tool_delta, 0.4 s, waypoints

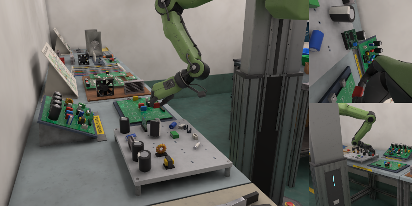R 1 364 1030, -32 74 59, -90 -5 -42, 13, tips 15 26 124, 15 64 125, 7 45 62, -11 43 56. Base. Camera 414, -1 33 94, 100 2 0

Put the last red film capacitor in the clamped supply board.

R473505562507494504487t501512497i502488496m500500500r500500500 B500500500
